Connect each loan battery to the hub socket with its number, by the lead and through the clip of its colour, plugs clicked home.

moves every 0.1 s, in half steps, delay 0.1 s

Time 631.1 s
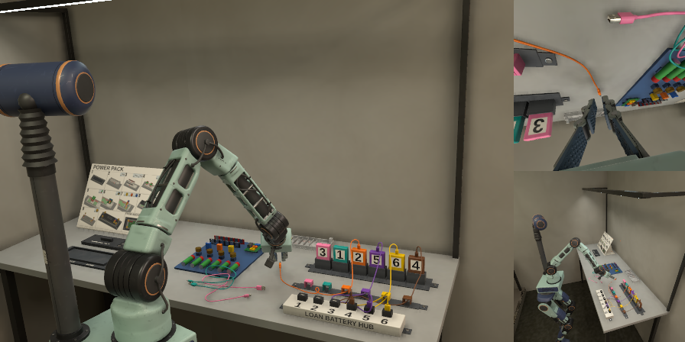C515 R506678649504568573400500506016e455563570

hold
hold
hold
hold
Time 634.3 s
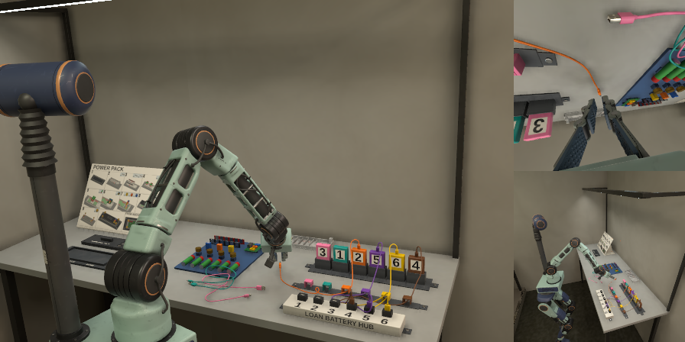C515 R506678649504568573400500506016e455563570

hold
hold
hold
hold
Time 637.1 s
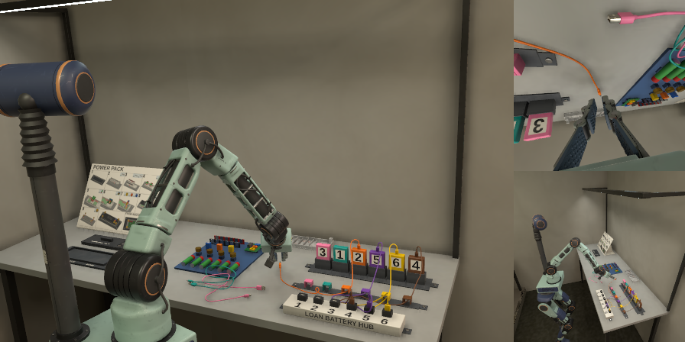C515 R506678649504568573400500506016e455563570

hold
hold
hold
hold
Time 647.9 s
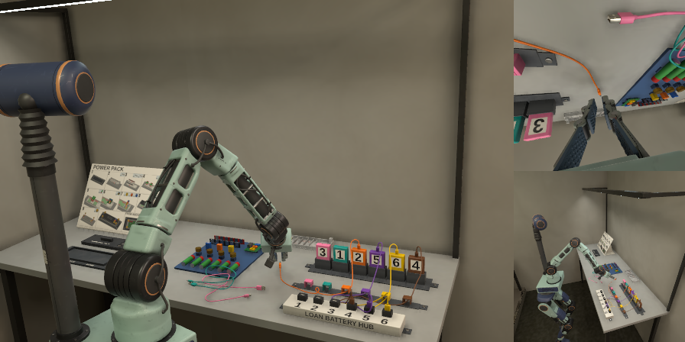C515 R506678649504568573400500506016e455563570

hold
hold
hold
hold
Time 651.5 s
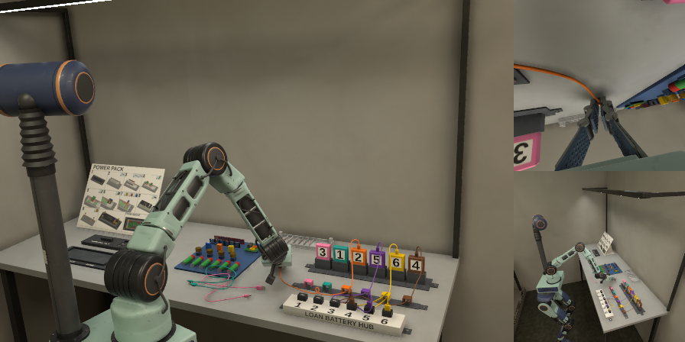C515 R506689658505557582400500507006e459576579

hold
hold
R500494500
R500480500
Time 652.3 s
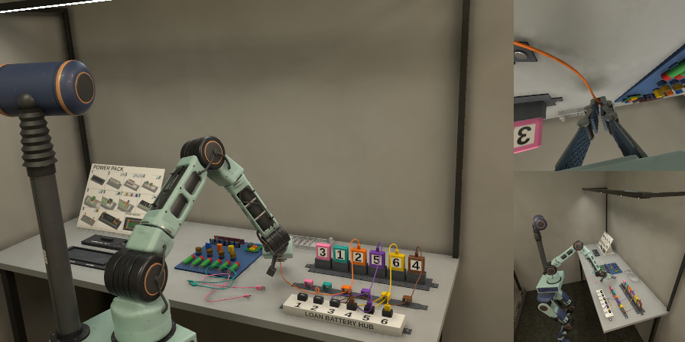C515 R507678656503559580400500504006e457566572

R522390466483480498500e483444450
R530390454479474497500e487458457
R537398442476468497500e498476469
R544404432473464495500
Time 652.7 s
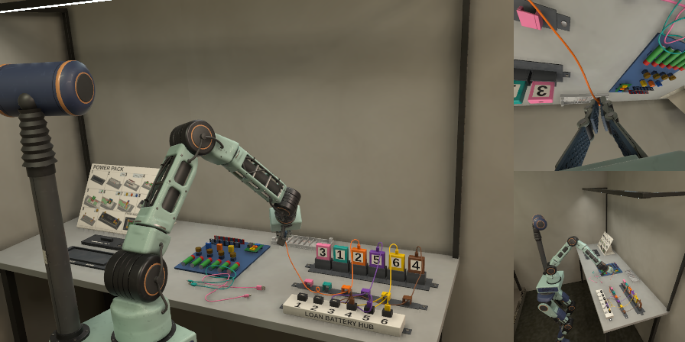C515 R512654648492570571401501487006e454556563

R547412425471460493500
R553416419468458491500
R560430417469456486500
R567442415469452484500
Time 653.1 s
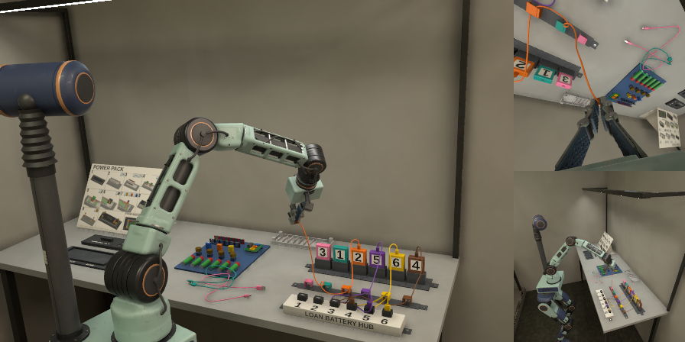C515 R523635630480585549409502458006e461558561

R569462415470450482500
R572480414470448479500
R572504417473446473500
R570526420474446469500
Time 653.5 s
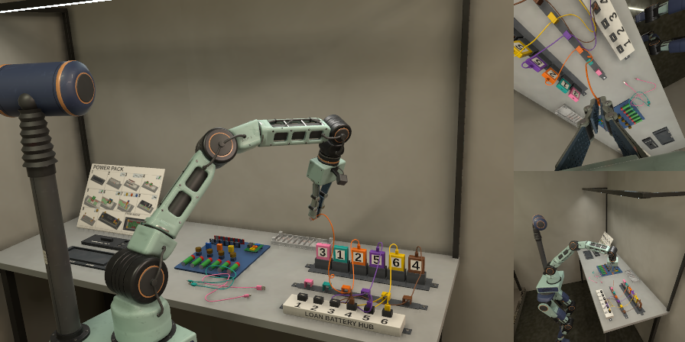C515 R539628612481596521431502427006e473567561

R557552425475448468500e481502518
R540572434478456465500
R513584445482468466500
R484584457487480470500
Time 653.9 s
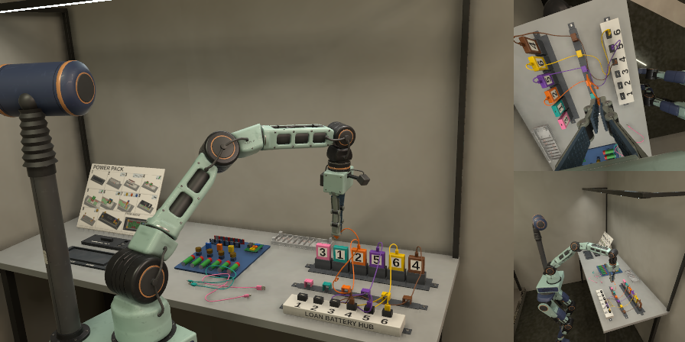C515 R550640596502600501461501408006e465564564

R460580467497496473500
R440572474505510476500
R433560476514520478500
R436550479517522483500
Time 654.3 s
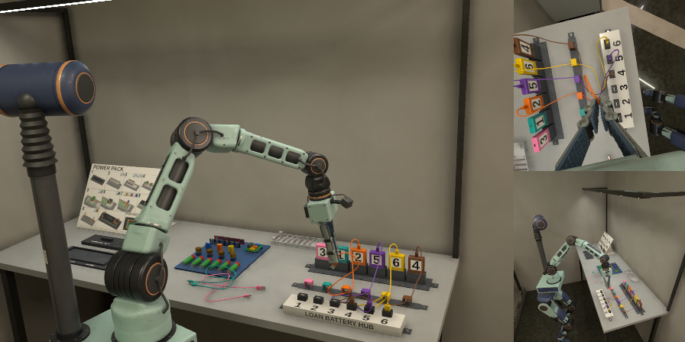C515 R540657589522598500462509408006e447553562

R455544479514516491500
R472538483510510495500
R485530490
R494518492
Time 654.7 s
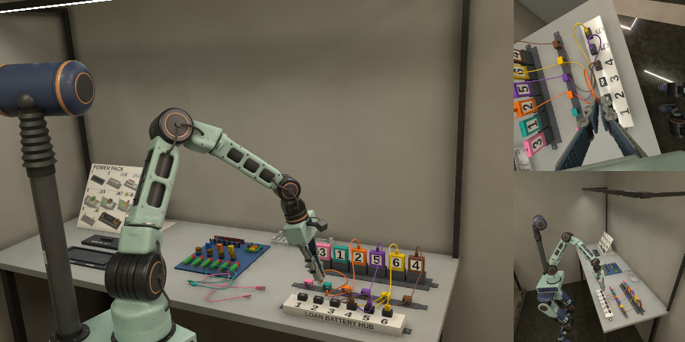C515 R532666585529595507453521414006e443549558

hold
hold
hold
R500500500
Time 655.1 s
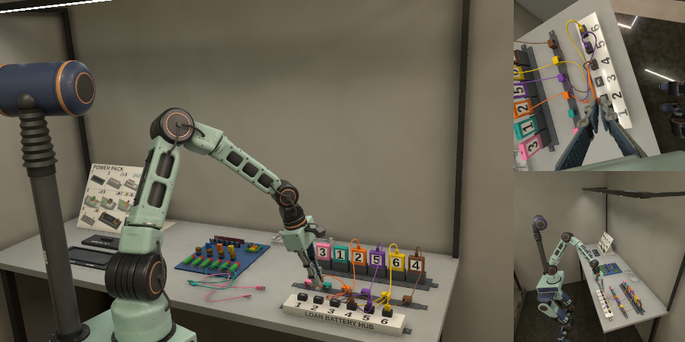C515 R531668584529595507453521414006e443550559

hold
hold
hold
hold
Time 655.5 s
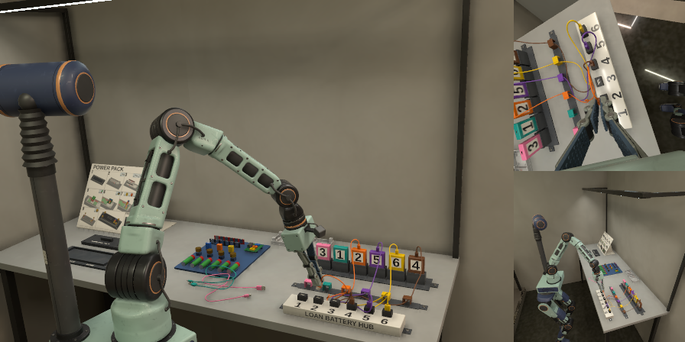C515 R531668584529595507453521414006e443550559

hold
hold
hold
hold
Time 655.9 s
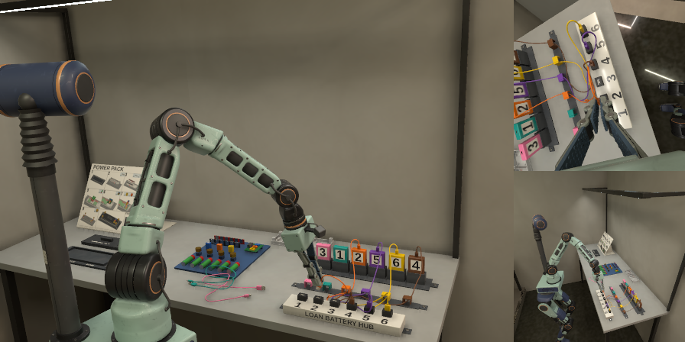C515 R531668584529595507453521414006e443550559

hold
hold
hold
hold
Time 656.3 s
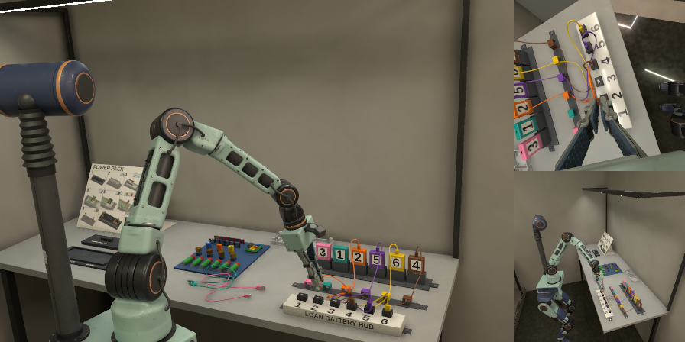C515 R531668584529595507453521414006e443550559

hold
hold
hold
hold
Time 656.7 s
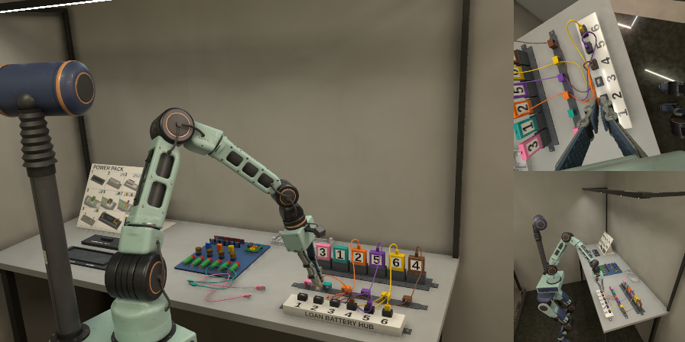C515 R531668584529595507453521414006e443550559

hold
hold
hold
hold
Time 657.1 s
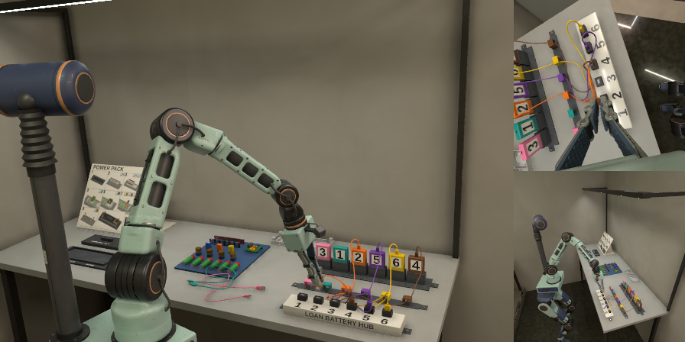C515 R531668584529595507453521414006e443550559

hold
hold
hold
hold
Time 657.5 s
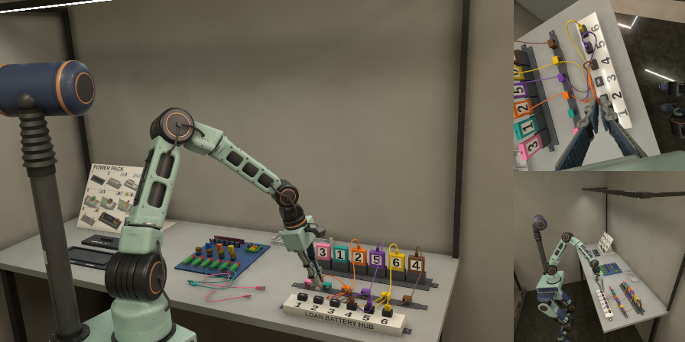C515 R531668584529595507453521414006e443550559

hold
hold
hold
hold
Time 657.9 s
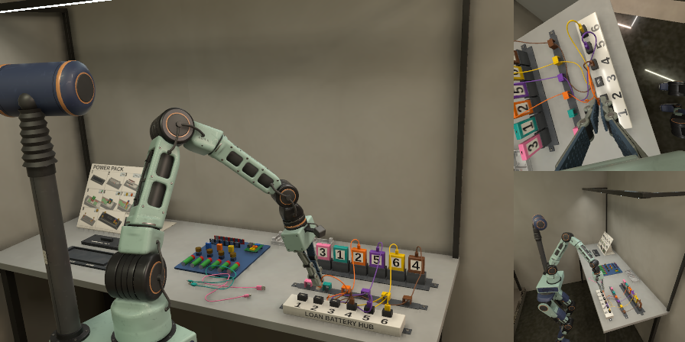C515 R531668584529595507453521414006e443550559

hold
hold
hold
hold
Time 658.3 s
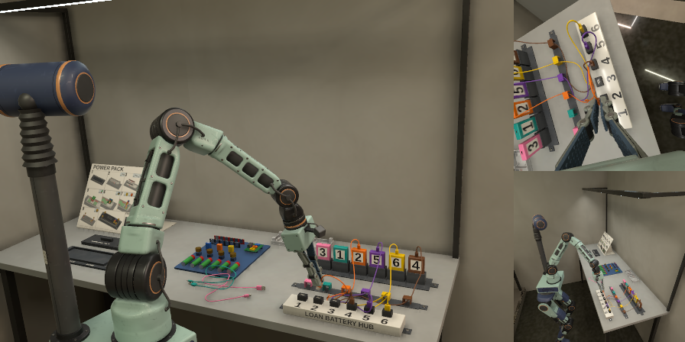C515 R531668584529595507453521414006e443550559

hold
hold
hold
hold
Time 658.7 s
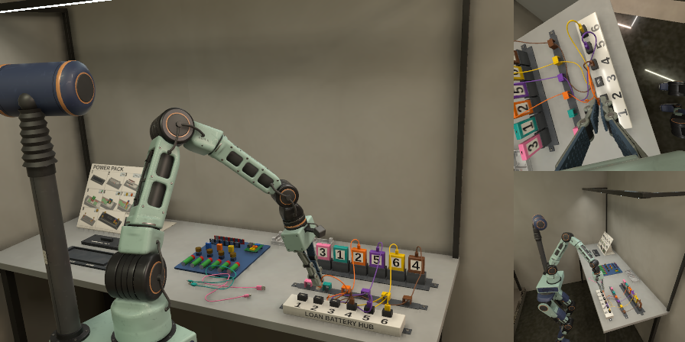C515 R531668584529595507453521414006e443550559

hold
hold
hold
hold
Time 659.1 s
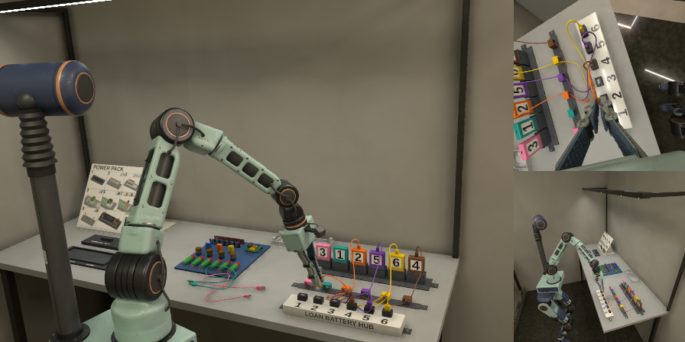C515 R531668584529595507453521414006e443550559

hold
hold
hold
hold
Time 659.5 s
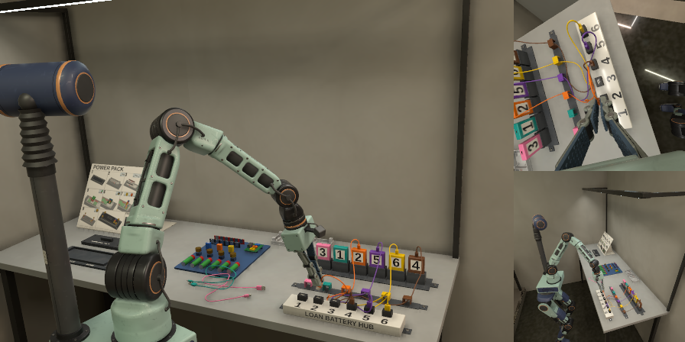C515 R531668584529595507453521414006e443550559

hold
hold
hold
hold
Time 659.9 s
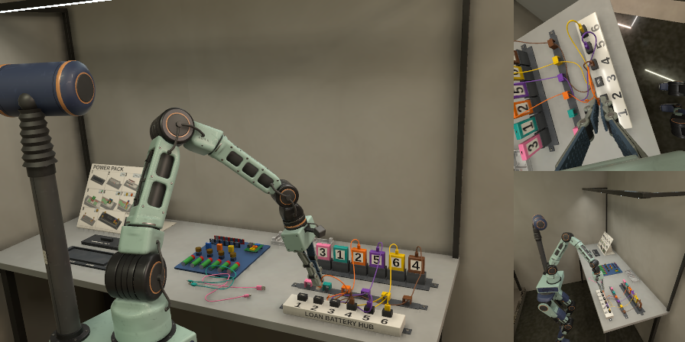C515 R531668584529595507453521414006e443550559

hold
hold
hold
hold
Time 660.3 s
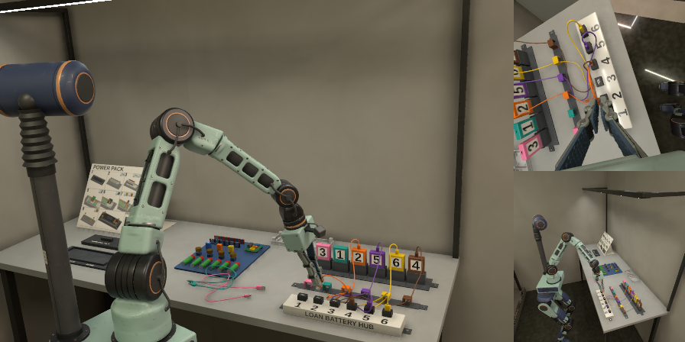C515 R531668584529595507453521414006e443550559

hold
hold
hold
R496510502493502486500
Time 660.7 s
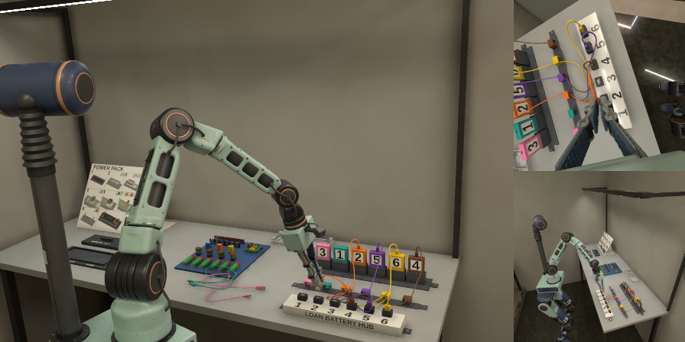C515 R531668584529595507453521414006e443550559

R493520502488504474500
R493522502492502479500
R497518497
R500514494
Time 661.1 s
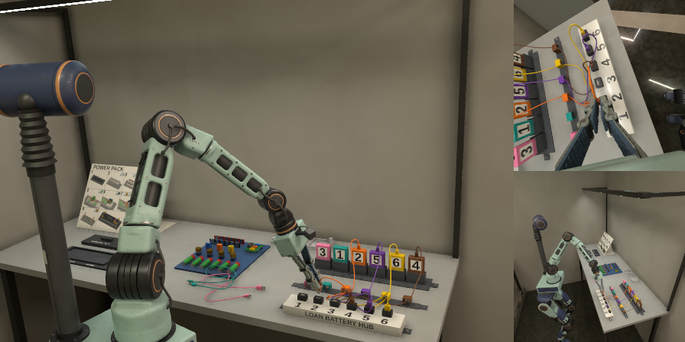C515 R530672584541591501455522414006e437553565

R498510499
R498508499
hold
R500504497
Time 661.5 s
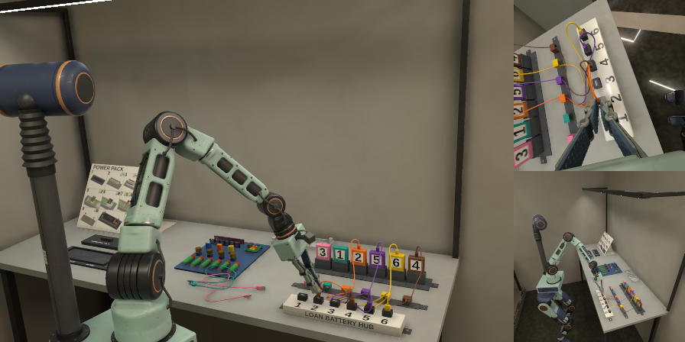C515 R530674584541591502455522414006e438553565

R498504496
R497504495
hold
R501502498
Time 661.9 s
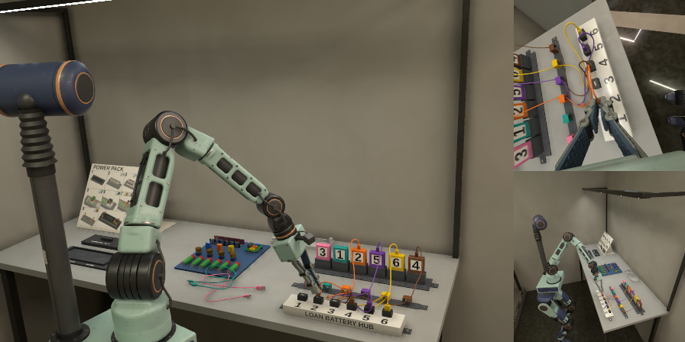C515 R530674583541591502455522414006e438552564

R503500497
R505500497
R505502497496502499500
R502504501488502495500
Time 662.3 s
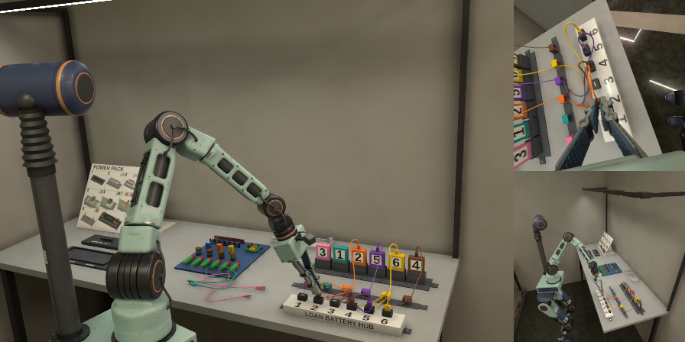C515 R530674583540591502455522414006e438553565

R499506504479500490500
R499506507474500488500
R499506507472500489500
R498506509474500488500
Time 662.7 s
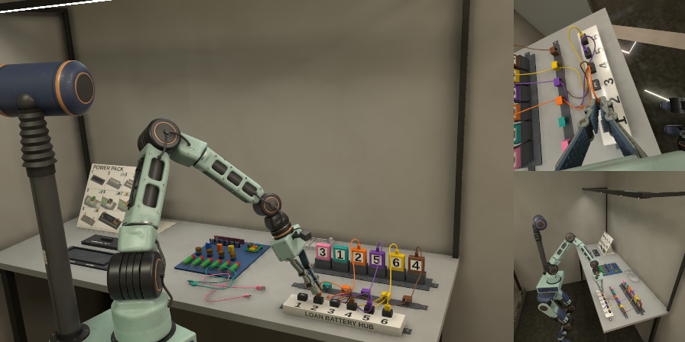C515 R530675585546588487455511411006e427564579

R498506509475500489500
R500506506479500497500
R502506504483500504500
hold
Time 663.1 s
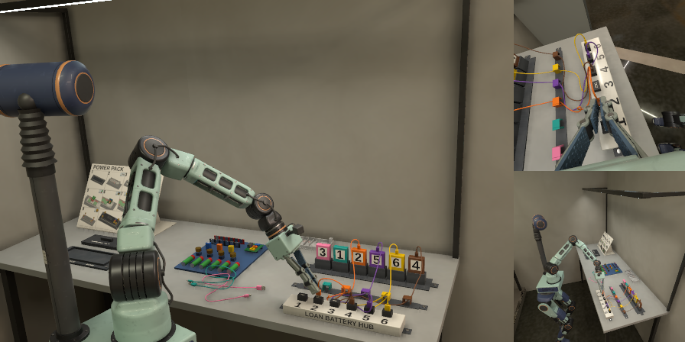C515 R529675586550582472455497411006e421574587

hold
R501504498499498502500
hold
hold
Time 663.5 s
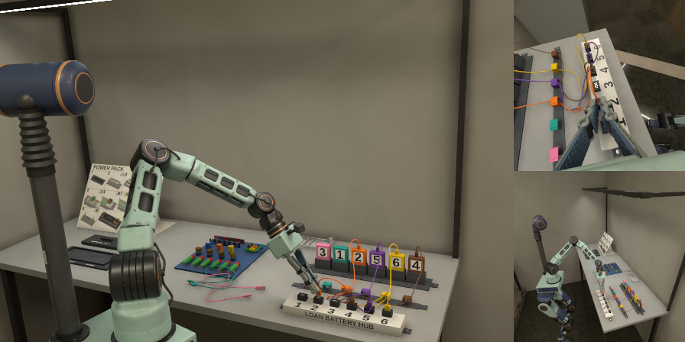C515 R529675586550582471456495410006e421575587

hold
hold
hold
hold
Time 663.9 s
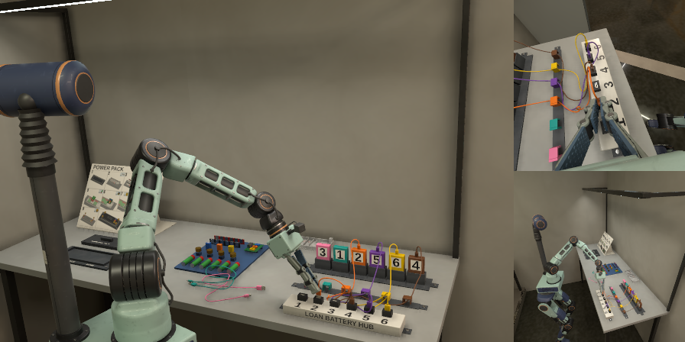C515 R529675586550582471456495410006e421575587

hold
hold
hold
hold
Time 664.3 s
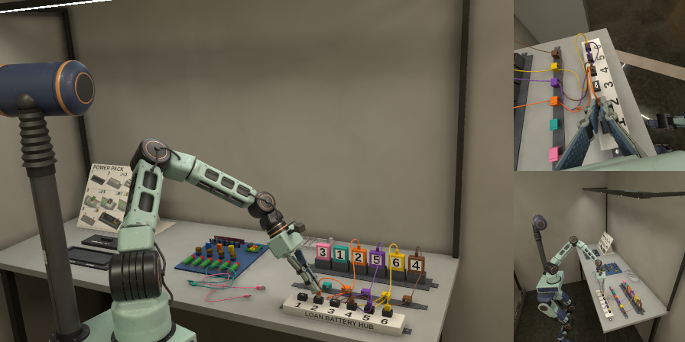C515 R529675586550582471456495410006e421575587

hold
hold
hold
hold
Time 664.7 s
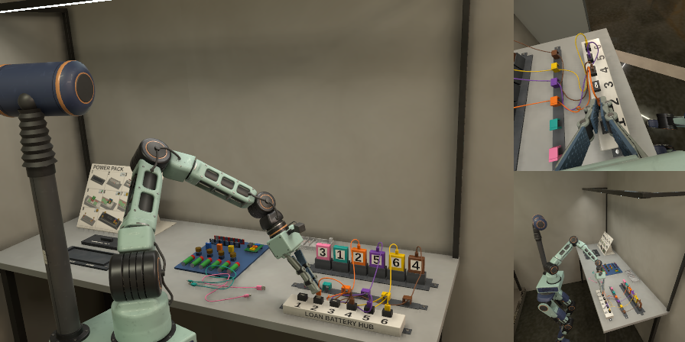C515 R529675586550582471456495410006e421575587

hold
hold
hold
hold
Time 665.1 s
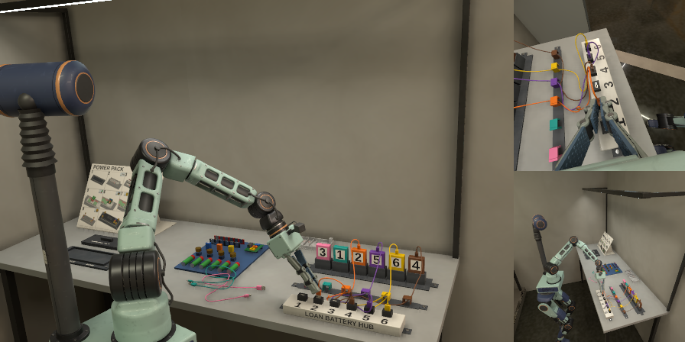C515 R529675586550582471456495410006e421575587

hold
hold
hold
hold
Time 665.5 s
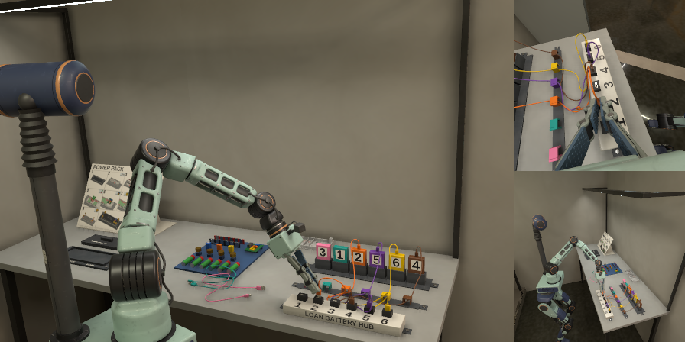C515 R529675586550582471456495410006e421575587

hold
hold
hold
hold
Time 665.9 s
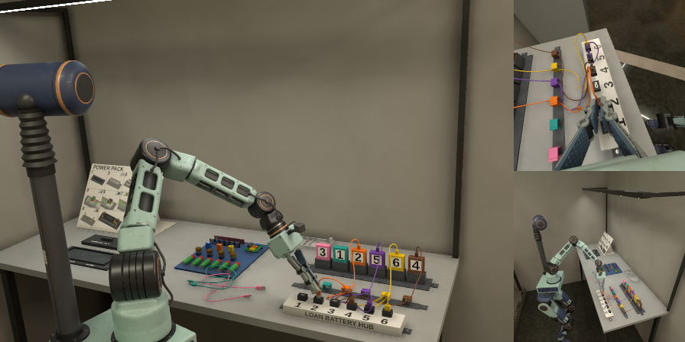C515 R529675586550582471456495410006e421575587

hold
hold
hold
hold
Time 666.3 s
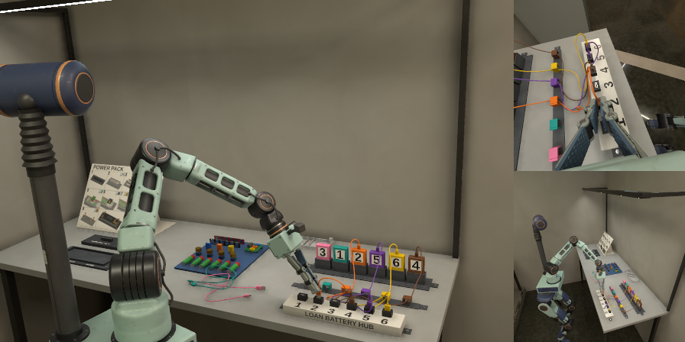C515 R529675586550582471456495410006e421575587

hold
hold
hold
hold
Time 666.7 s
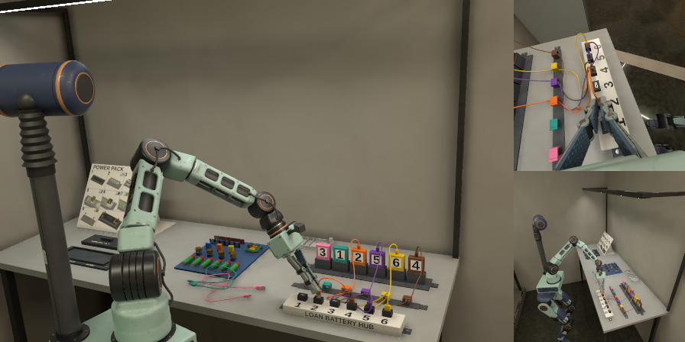C515 R529675586550582471456495410006e421575587

hold
hold
hold
hold
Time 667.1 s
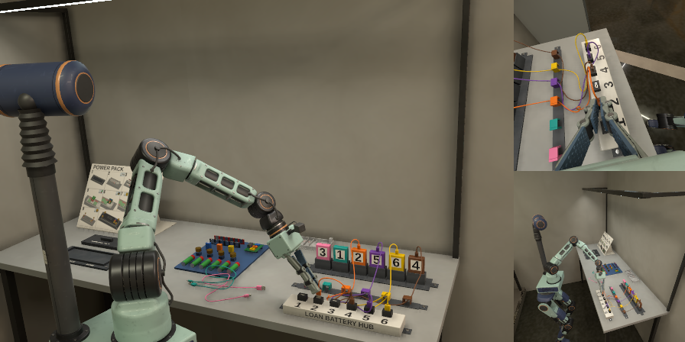C515 R529675586550582471456495410006e421575587

hold
hold
hold
hold
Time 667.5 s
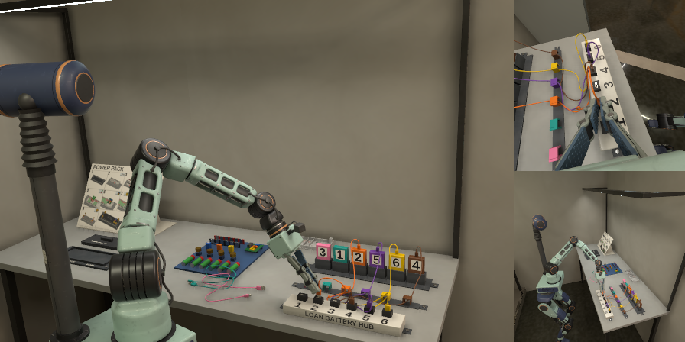C515 R529675586550582471456495410006e421575587

hold
hold
hold
hold
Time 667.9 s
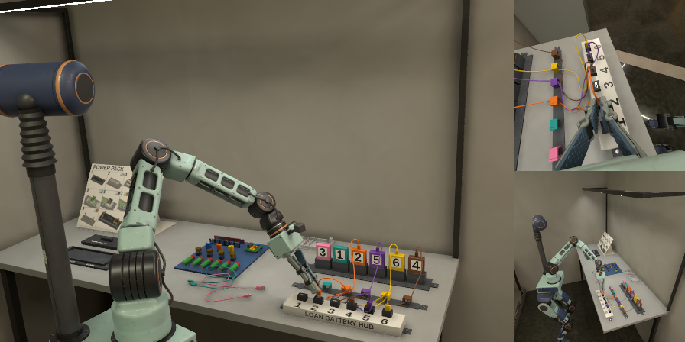C515 R529675586550582471456495410006e421575587

hold
hold
hold
hold
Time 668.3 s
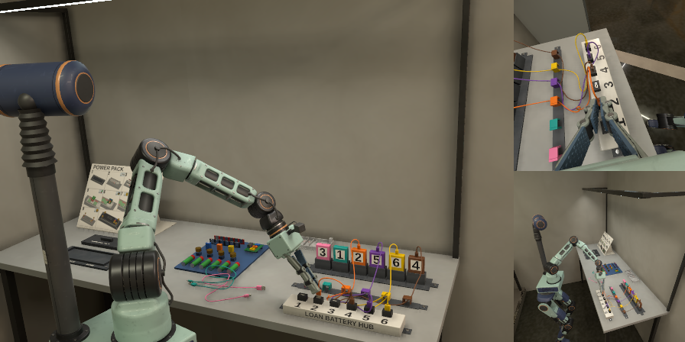C515 R529675586550582471456495410006e421575587

hold
hold
R500508497507500498500
R500512497512500495500
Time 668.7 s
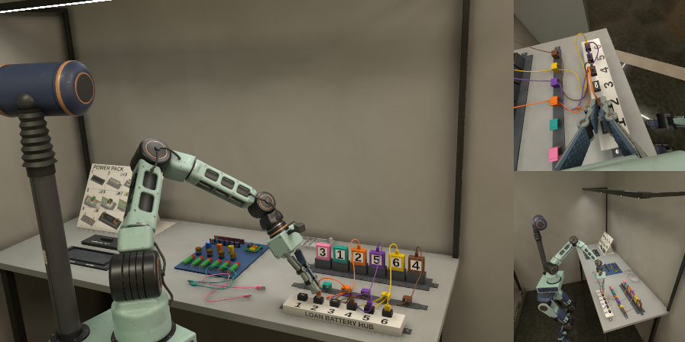C515 R529675586550582471456495410006e421574587

R498514499
R500516500
hold
hold
